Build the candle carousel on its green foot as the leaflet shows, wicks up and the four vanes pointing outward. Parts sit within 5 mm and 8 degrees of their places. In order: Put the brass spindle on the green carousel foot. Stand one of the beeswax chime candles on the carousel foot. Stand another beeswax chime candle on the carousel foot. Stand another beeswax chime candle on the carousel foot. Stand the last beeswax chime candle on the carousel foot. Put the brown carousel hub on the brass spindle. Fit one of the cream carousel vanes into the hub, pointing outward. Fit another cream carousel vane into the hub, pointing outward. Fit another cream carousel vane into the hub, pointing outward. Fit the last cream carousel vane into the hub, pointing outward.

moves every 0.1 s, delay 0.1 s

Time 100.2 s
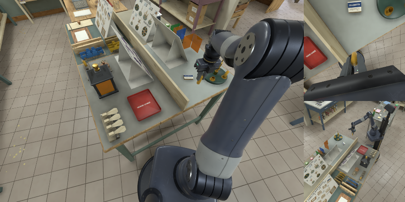C557 R571630372500600500598500522019e558533299

B534466499
B530470499
B525474500
B520479500
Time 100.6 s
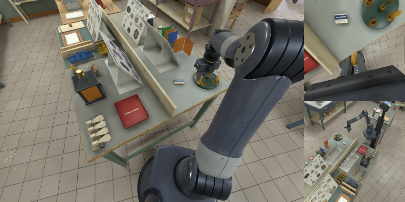C557 R571630372500600500598500522019e556533298

B515484500
B510490500
hold
hold
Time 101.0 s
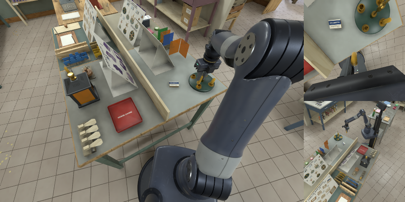C557 R571630372499600500598501522019e554533297

hold
hold
hold
hold
